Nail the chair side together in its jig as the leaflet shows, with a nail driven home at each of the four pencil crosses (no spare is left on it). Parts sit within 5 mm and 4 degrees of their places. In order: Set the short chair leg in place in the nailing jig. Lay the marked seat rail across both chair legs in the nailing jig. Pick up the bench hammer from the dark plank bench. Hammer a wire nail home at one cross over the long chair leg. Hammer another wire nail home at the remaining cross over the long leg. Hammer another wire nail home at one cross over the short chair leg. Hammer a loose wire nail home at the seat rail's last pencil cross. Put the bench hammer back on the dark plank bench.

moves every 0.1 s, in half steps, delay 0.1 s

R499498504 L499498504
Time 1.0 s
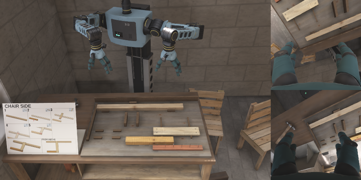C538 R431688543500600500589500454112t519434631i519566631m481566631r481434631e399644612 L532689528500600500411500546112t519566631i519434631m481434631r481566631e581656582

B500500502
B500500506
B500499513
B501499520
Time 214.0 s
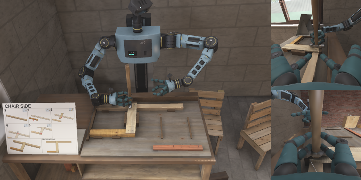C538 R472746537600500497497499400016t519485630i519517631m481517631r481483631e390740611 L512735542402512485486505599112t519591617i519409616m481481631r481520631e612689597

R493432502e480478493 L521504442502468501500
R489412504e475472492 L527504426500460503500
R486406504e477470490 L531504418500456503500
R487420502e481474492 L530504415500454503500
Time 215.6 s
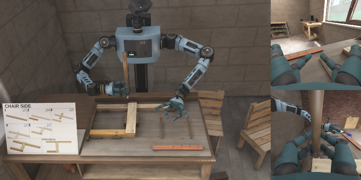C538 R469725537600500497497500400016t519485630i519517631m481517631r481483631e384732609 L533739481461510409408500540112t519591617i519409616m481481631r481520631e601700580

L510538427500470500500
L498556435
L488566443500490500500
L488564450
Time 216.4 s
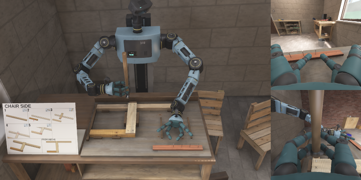C538 R469725537600500497497500400016t519485630i519517631m481517631r481483631e384732609 L534755460476510403403500524112t519591617i519409616m481481631r481520631e583711569

L500502497
hold
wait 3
R503498503
hold
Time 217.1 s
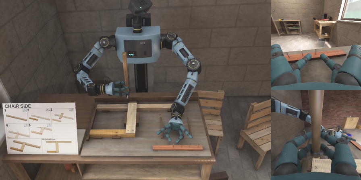C538 R469725537600500497497500400016t519485630i519517631m481517631r481483631e384732609 L533757458477510403403500523112t519591617i519409616m481481631r481520631e580712568

hold
hold
hold
L498500499
L498502493
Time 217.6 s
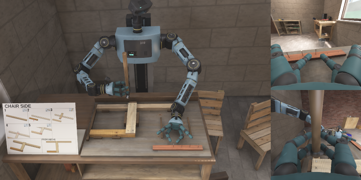C538 R469725537600500497497500400016t519485630i519517631m481517631r481483631e384732609 L533757458477510403403500523112t519591617i519409616m481481631r481520631e580712568

L495504485
L494506479
L494508476
L496508480
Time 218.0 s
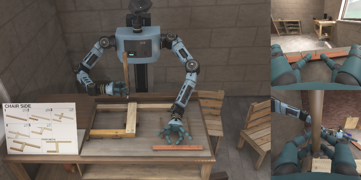C538 R469725537600500497497500400016t519485630i519517631m481517631r481483631e384732609 L532758455477510403403500523112t519591617i519409616m481481631r481520631e575714566

L496504486
L497500492
hold
hold
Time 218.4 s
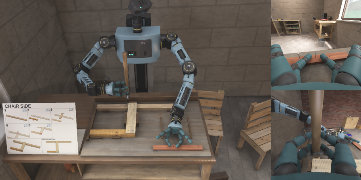C538 R469725537600500497497500400016t519485630i519517631m481517631r481483631e384732609 L532759452477510403403500523112t519591617i519409616m481481631r481520631e572715565

hold
hold
L500496506
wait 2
L502496504
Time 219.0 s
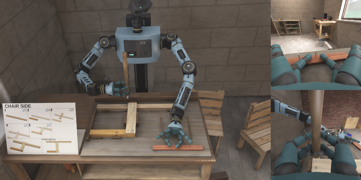C538 R469725537600500497497500400016t519485630i519517631m481517631r481483631e384732609 L532759452477510403403500523112t519591617i519409616m481481631r481520631e572715565

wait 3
Lm500507501r500494502
hold
Lm500508500r500493501
Lm500507499r500491499
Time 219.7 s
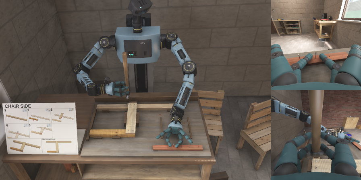C538 R469725537600500497497500400016t519485630i519517631m481517631r481483631e384732609 L532759452477510403403500523112t519591617i519409616m481486632r481516632e573715565

hold
hold
Lm500502500
hold
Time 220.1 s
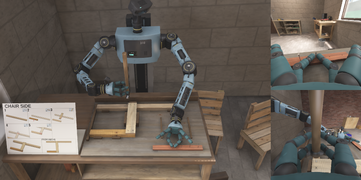C538 R469725537600500497497500400016t519485630i519517631m481517631r481483631e384732609 L532759452477510403403500523112t519591617i519409616m481491631r481508631e573715565

Lm500501500
hold
hold
L500494503
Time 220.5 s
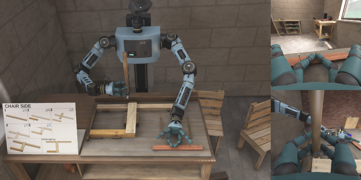C538 R469725537600500497497500400016t519485630i519517631m481517631r481483631e384732609 L532759452477510403403500523112t519591617i519409616m481491631r481508631e573715565

L500490503
L500478503
L500466503500502500500
L498452509500504500500
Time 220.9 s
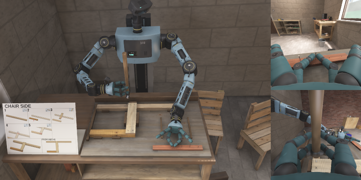C538 R469725537600500497497500400016t519485630i519517631m481517631r481483631e384732609 L532757452477510403403500523112t519591617i519409616m481491631r481508631e573714565

L492442519500508500500
L482446545501516498500
L472458573501526498500e563462522
L462474599501538498500
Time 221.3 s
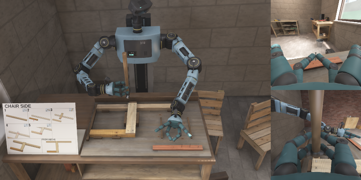C538 R469725537600500497497500400016t519485630i519517631m481517631r481483631e384732609 L530748456471511405404501529112t519591617i519409616m481491631r481508631e580708567

L454486616501546498500
L450492623501550498500
L447494626501550498500
L446494628501550498500e547494543
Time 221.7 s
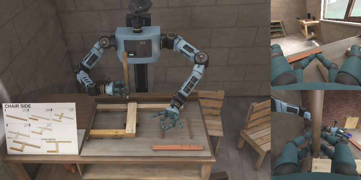C538 R469725537600500497497500400016t519485630i519517631m481517631r481483631e384732609 L521746476447513416415501553112t519591616i519409616m481491631r481508631e593704574

Ri499464477m499461475r499537477 L446494628501552498500e538486535
L446494628501552498500e529476525
L445496629504552498500
Ri499464477m499461475r499537477 L445496629504552498500
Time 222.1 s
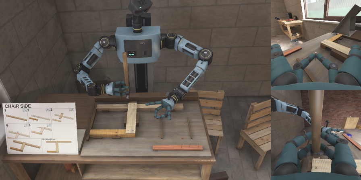C538 R469725537600500497497500400016t519485630i519517631m481517631r481483631e384732609 L512745498425514435435501576112t519591616i519409616m481491631r481508631e601702581

Ri499464477m499461475r499537477 L445496629504552498500
Ri499464477m499461475r499537477 L445498629501552498500
Ri499464477m499461475r499537477 L446498625501550498500
Ri499464477m499461475r499537477 L442498617501548498500
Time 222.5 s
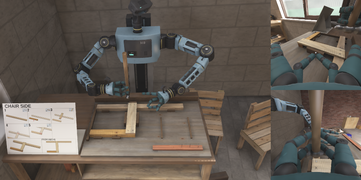C538 R469725537600500497497500400016t519485630i519517631m481517631r481483631e384732609 L500744524408515464464501593112t519591616i519409616m481491631r481508631e603694582

Ri499464477m499461475r499537477 L438500603503544497500
Ri499464477m499461475r499537477 L432504573503532497500
Ri499464477m499461475r499537477 L424506543501520498500
Ri499464477m499461475r499537477 L420508516
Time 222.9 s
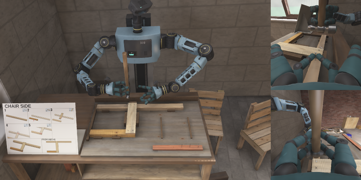C538 R469725537600500497497500400016t519485630i519517631m481517631r481483631e384732609 L488744538403517484483500599112t519591616i519409616m481491631r481508631e598693577

Ri499464477m499461475r499537477 L421508500500506500500e447520454
Ri499464477m499461475r499537477 L430508495e447522460
Ri499464477m499461475r499537477 L441506495e459518471
Ri499464477m499461475r499537477 L460504497e473516482
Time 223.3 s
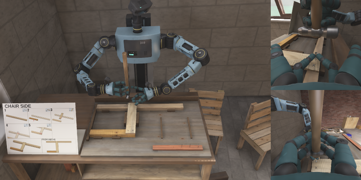C538 R469725537600500497497500400016t519485630i519517631m481517631r481483631e384732609 L475746537402517486486500599112t519591616i519409616m481491631r481508631e590697570

Ri499464477m499461475r499537477 L477502499
Ri499464477m499461475r499537477 L490500499
Ri499464477m499461475r499537477
Ri499464477m499461475r499537477
